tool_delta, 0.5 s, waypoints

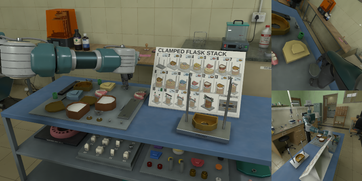R -73 520 1229, 0 100 0, -28 0 96, 39, tips 15 10 124, 15 83 125, 6 44 74, -10 40 66, -21 39 60. Base. Camera 1397, -1 41 91, 100 2 0

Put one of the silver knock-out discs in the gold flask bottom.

R500499506500500500491t500506500i500495500m500500500r500500500l500500500 B500500500
